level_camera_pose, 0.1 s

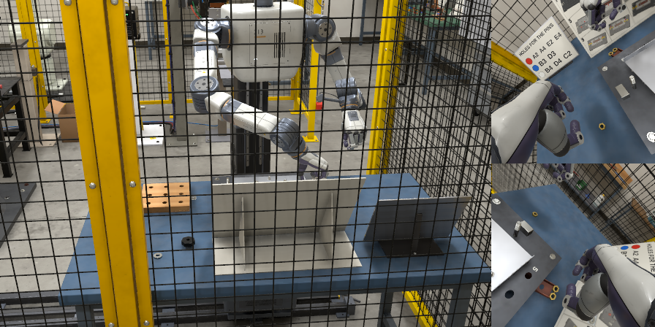R 211 776 1522, 0 100 0, 96 0 29, 7, tips 18 31 107, 18 63 108, 6 43 74, -10 40 66, -21 40 59. L 363 750 1753, 0 100 1, -17 -1 99, 7, tips 18 -32 106, 18 -63 108, 6 -43 74, -10 -41 66, -22 -40 59. Base. Camera 910, 0 42 91, 100 0 0
R553694631500600500596500529007t500500500i500500500m500500500r500500500l500500500 L591688688500600501483499599007t500500500i500500500m500500500r500500500l500500500 B500500500

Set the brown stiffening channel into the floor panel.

R553699631t500499500 L591693688l500500499
